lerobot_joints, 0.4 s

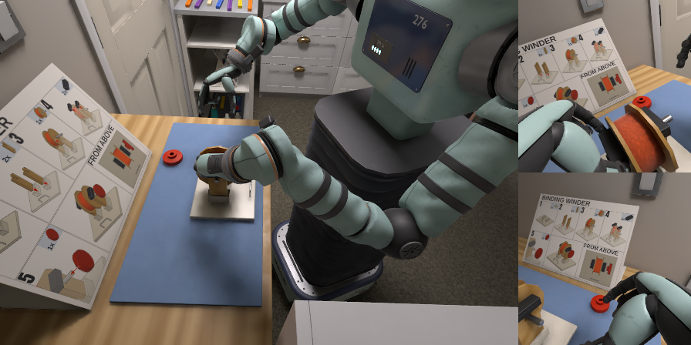R joints 24 49 -31 136 51 -91 124, 422 -140 143, 20 57 -79, 93 -37 -3, 40, tips 13 3 105, 13 75 105, 5 37 62. L joints 31 12 -16 106 68 -98 53, 472 29 114, -15 -43 -89, -93 38 -3, 26, tips 14 -12 104, 13 -64 105, 6 -38 53. Torso joints 310. Base. Camera 540 411 548, -26 -61 -75, -93 36 4
{"right_j1.pos": 24.1, "right_j2.pos": 49.4, "right_j3.pos": -31.2, "right_j4.pos": 136.3, "right_j5.pos": 50.7, "right_j6.pos": -90.6, "right_j7.pos": 124.3, "right_grip.pos": 50, "right_thumb_x.pos": 13.1, "right_thumb_y.pos": 3.2, "right_thumb_z.pos": 104.7, "right_index_x.pos": 12.8, "right_index_y.pos": 75.5, "right_index_z.pos": 105.5, "right_middle_x.pos": 5.2, "right_middle_y.pos": 36.8, "right_middle_z.pos": 62.0, "left_j1.pos": 30.6, "left_j2.pos": 12.0, "left_j3.pos": -16.1, "left_j4.pos": 106.2, "left_j5.pos": 67.6, "left_j6.pos": -98.0, "left_j7.pos": 53.4, "left_grip.pos": 32, "left_thumb_x.pos": 14.3, "left_thumb_y.pos": -12.3, "left_thumb_z.pos": 104.4, "left_index_x.pos": 12.5, "left_index_y.pos": -63.6, "left_index_z.pos": 105.0, "left_middle_x.pos": 5.7, "left_middle_y.pos": -37.8, "left_middle_z.pos": 52.7, "t1.pos": 309.9, "forward.pos": 0.0, "left.pos": 0.0, "turn_left.pos": 0.0}

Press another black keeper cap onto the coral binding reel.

{"right_j1.pos": 24.3, "right_j2.pos": 49.4, "right_j3.pos": -31.1, "right_j4.pos": 136.3, "right_j5.pos": 50.9, "right_j6.pos": -90.8, "right_j7.pos": 124.4, "right_grip.pos": 50, "right_thumb_x.pos": 13.4, "right_thumb_y.pos": 2.5, "right_thumb_z.pos": 104.6, "right_index_x.pos": 12.8, "right_index_y.pos": 75.7, "right_index_z.pos": 105.4, "right_middle_x.pos": 5.2, "right_middle_y.pos": 36.8, "right_middle_z.pos": 62.1, "left_j1.pos": 30.8, "left_j2.pos": 12.3, "left_j3.pos": -16.2, "left_j4.pos": 106.4, "left_j5.pos": 68.0, "left_j6.pos": -98.8, "left_j7.pos": 54.1, "left_grip.pos": 13, "left_thumb_x.pos": 15.0, "left_thumb_y.pos": -42.9, "left_thumb_z.pos": 96.4, "left_index_x.pos": 16.5, "left_index_y.pos": -33.5, "left_index_z.pos": 95.0, "left_middle_x.pos": 5.7, "left_middle_y.pos": -37.8, "left_middle_z.pos": 52.6, "t1.pos": 309.3, "forward.pos": -0.1, "left.pos": -0.1, "turn_left.pos": 0.0}
